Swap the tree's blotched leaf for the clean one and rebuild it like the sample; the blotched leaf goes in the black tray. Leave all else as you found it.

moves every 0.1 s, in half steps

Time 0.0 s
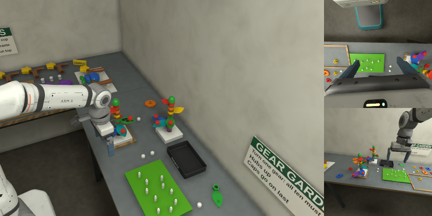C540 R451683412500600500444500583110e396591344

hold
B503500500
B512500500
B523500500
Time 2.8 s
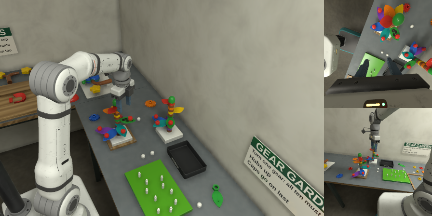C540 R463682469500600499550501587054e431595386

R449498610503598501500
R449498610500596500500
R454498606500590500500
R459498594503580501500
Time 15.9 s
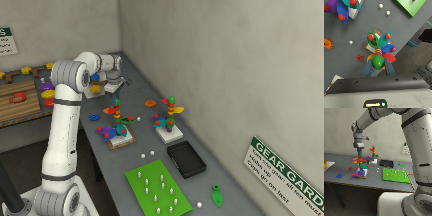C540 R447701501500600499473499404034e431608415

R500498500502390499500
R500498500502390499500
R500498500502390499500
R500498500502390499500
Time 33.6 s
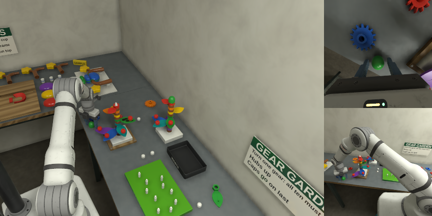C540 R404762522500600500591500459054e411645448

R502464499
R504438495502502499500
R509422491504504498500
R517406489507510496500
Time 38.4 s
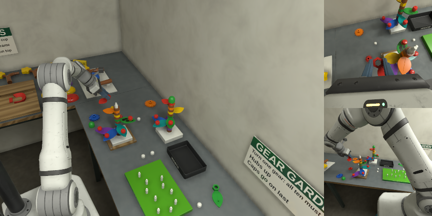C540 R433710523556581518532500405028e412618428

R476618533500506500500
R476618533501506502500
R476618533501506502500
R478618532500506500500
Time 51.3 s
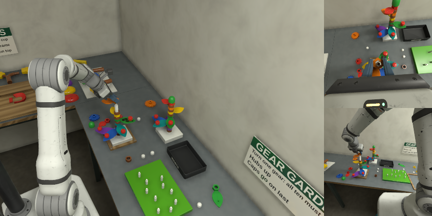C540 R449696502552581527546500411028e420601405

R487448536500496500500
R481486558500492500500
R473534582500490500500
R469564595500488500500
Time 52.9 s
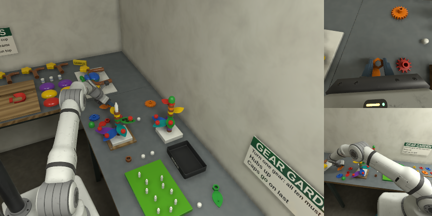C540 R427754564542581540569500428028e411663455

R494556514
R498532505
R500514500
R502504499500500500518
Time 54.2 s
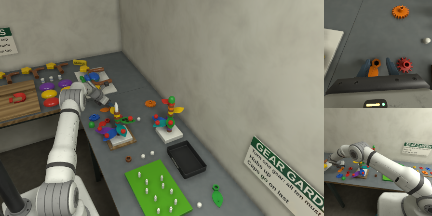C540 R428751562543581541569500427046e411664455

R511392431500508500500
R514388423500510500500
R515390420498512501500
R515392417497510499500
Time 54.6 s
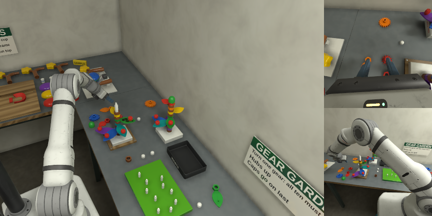C540 R430732548545581538565501424046e412638444

R516398410497512499500
R518406400500512500500
R518422389500514500500
R522438378500516500500
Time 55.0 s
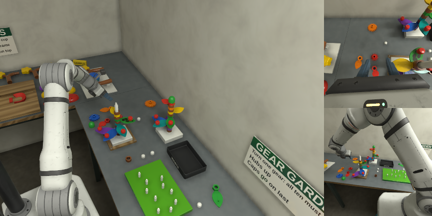C540 R434711526548581534557501418046e413618428

R523458371497518499500
R525472372497516499500
R527490389498514501500
R534506414498512501500
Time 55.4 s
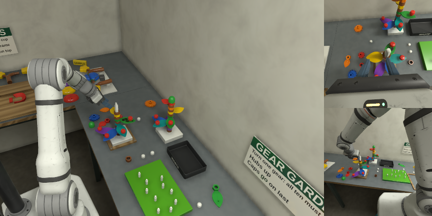C540 R439706502551581529549501413046e416605411

R548528462497508499500
R557540502
R545540517500502500500
R524532512
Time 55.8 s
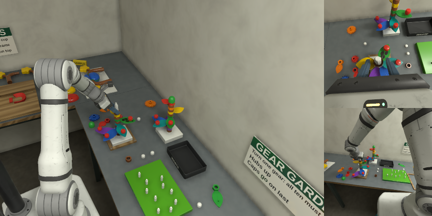C540 R448713501552581527546500411046e419606412

R508520503
R503512501
hold
hold
hold
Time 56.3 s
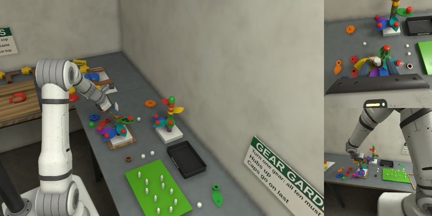C540 R449716502552581527546500411046e420607414

R500500500
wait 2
R500500500500500500460
R500500500500500500460
R500500500500500500460
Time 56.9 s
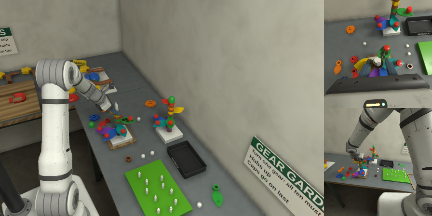C540 R449716502552581527546500411036e420607414

R500500500500500500460
hold
hold
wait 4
R500482500
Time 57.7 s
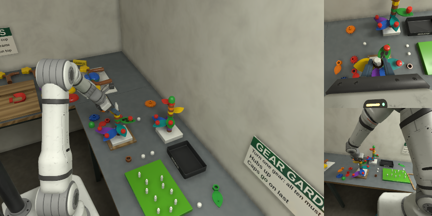C540 R449716502552581527546500411030e420607414

R500462500
R499436498
R499420498
R500412500
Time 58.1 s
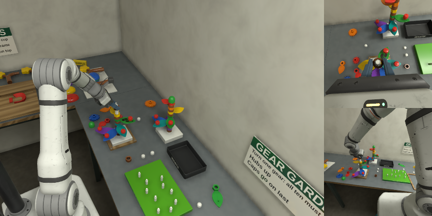C540 R449705501552581528546500411030e420603408

R500416504
R502444521499498498500
R503476541499496498500
R505522570500492500500
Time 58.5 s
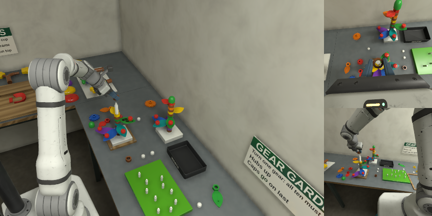C540 R449693505552581528548500412030e420602406

R506554589500488500500
R507576600500486500500
R506584603500486500500
R507590600503486501500
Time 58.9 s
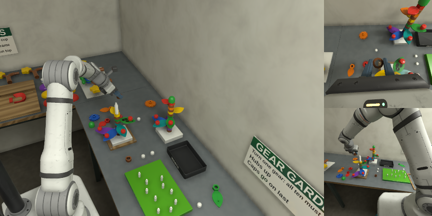C540 R450704522550581531554499416030e421613423

R505596597503486501500
R505600592502486499500
R504602588502486499500
R505606583502488499500
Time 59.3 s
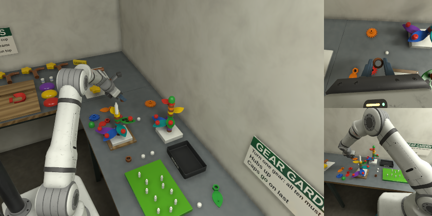C540 R451726543546581536562499422030e422631440

R506608580502488499500
R506608580500488500500
R504606577501488502500
R503596557503492501500
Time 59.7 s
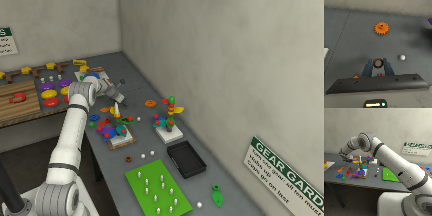C540 R452747558543581539568499427030e424655453

R502580533
R500554513502498499500
R498532505
hold
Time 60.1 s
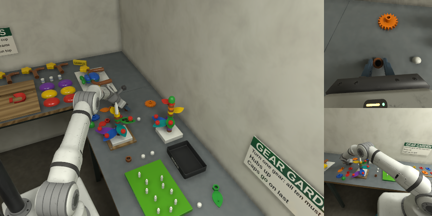C540 R453760563542581541569500428030e424667457

R499502498500500500516
R499500498
hold
hold
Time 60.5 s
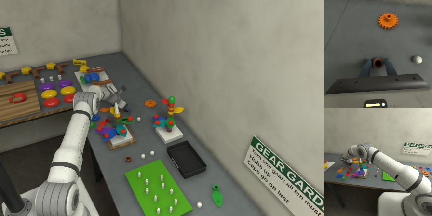C540 R453760563542581541569500428039e424667457

hold
hold
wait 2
R500484500
R499466498
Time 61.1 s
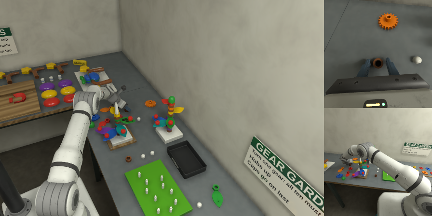C540 R453759563542581541569500428046e424667457

R499438494500504500500
R498420488500508500500
R496406475500516500500
R493402461500526500500
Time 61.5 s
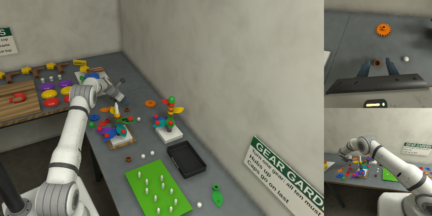C540 R452743559545581538564500423046e423656454

R490402442500538500500
R486406426500550500500
R482418406500564500500
R477432392498574501500
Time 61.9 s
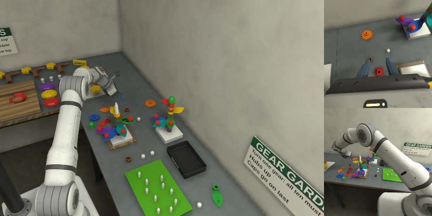C540 R449725544556581519531501405046e419642447

R474444382498580501500
R472450377498584501500
R470454374498586501500
R470458378498582501500
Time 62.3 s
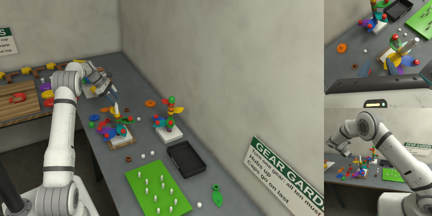C540 R444716523558581490483501402046e415633441

R481470395497568499500
R499488412497552499500
R526512432498532501500
R544532450498516501500
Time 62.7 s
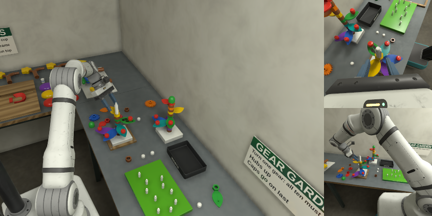C540 R444713503550581469447500415046e417627436

R538536469
R519530485
R506520495
R504512498
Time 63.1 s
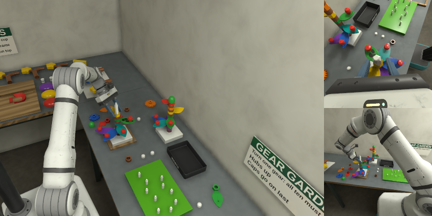C540 R448719500550581468446500416046e420626436

hold
hold
hold
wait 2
R500500500500500500460
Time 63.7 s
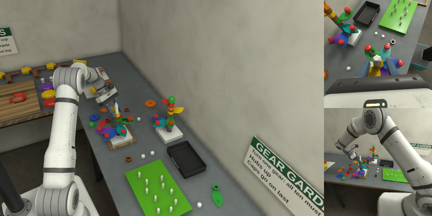C540 R449719500550581468446500416046e420627436

R500500500500500500460
R500500500500500500460
R500498500500500500467
hold
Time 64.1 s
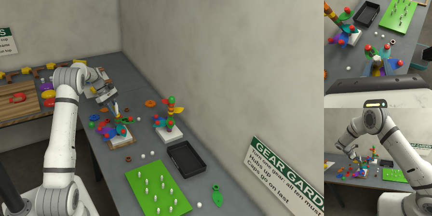C540 R448719500550581468446500416028e420627437

hold
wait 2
R500482500
R500462500
R500436500
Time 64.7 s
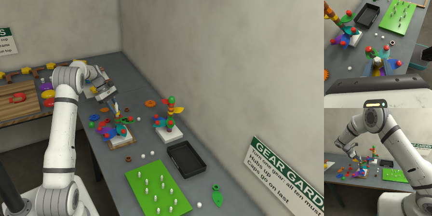C540 R448716500550581468446500416028e420625435

R500422500
R500412500
R502410499
R502408495500498500500
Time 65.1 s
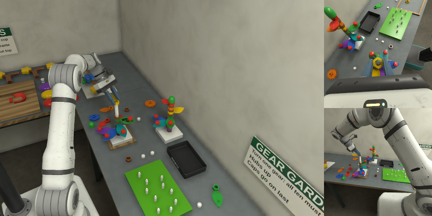C540 R449697500549581468446500416028e420620430

R503414485500496500500
R506438468500490500500
R510472450500484500500
R514522432499478498500
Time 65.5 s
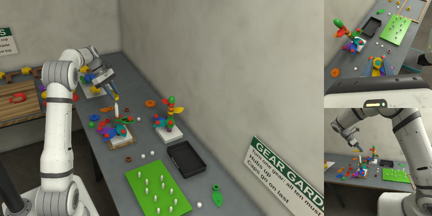C540 R450687493552581473454500411028e420612421

R515562420500474500500
R512594419500472500500
R513604425500474500500
R512610428500476500500
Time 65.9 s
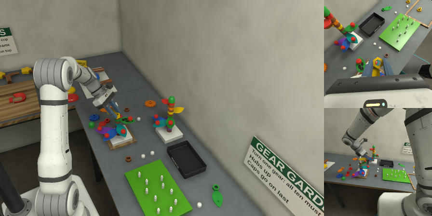C540 R452703479556581482469500405028e420605411

R511610431500476500500
R511610431500476500500
R511610431498478501500
R510612434498478501500
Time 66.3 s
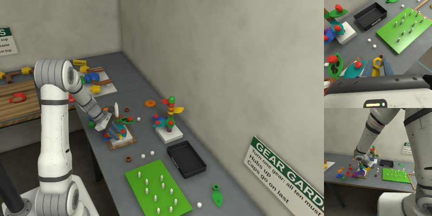C540 R455728463559581492487500401028e421605411

R510610438501480502500
R508610451501482502500
R505606466500488500500
R501598481
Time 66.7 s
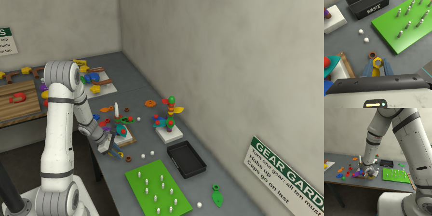C540 R457747455559581498497500400028e422612422

R500582491500496500500
R501556497
R502530499
R500512500
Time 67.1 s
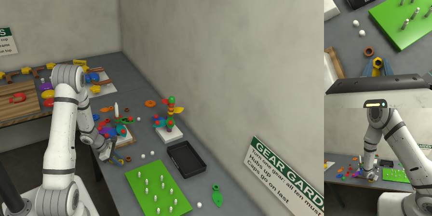C540 R457760453559581499499500400028e422621432

R500504500500500500518
hold
R500498500
hold
